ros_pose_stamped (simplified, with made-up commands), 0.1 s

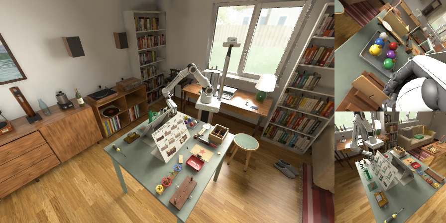R 430 -340 58, 20 -3 -98, 39 92 5, 0, tips 21 57 176, 34 75 177, 9 76 177, -14 59 81, -31 58 73. Base. Camera 1767 191 1064, -76 -34 -56, -40 92 -1
pose: {position: {x: 0.4299, y: -0.3398, z: 0.0580}, orientation: {x: 0.201, y: 0.974, z: 0.007, w: 0.101}}
gripper: {position: 0.0000}
thumb: {thumb_x: 0.0213, thumb_y: 0.0569, thumb_z: 0.1758}
index: {index_x: 0.0336, index_y: 0.0751, index_z: 0.1774}
middle: {middle_x: 0.0093, middle_y: 0.0758, middle_z: 0.1775}
ring: {ring_x: -0.0141, ring_y: 0.0585, ring_z: 0.0808}
little: {little_x: -0.0306, little_y: 0.0584, little_z: 0.0728}
base: {forward: 0.0000, left: 0.0000, turn_left: 0.000}

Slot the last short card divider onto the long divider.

pose: {position: {x: 0.4296, y: -0.3395, z: 0.0772}, orientation: {x: 0.202, y: 0.974, z: 0.007, w: 0.101}}
thumb: {thumb_x: 0.0234, thumb_y: 0.0787, thumb_z: 0.1677}
index: {index_x: 0.0314, index_y: 0.0657, index_z: 0.1740}
middle: {middle_x: 0.0082, middle_y: 0.0650, middle_z: 0.1722}
ring: {ring_x: -0.0141, ring_y: 0.0605, ring_z: 0.0798}
little: {little_x: -0.0306, little_y: 0.0594, little_z: 0.0718}
base: {forward: -0.0001, left: 0.0000, turn_left: 0.000}
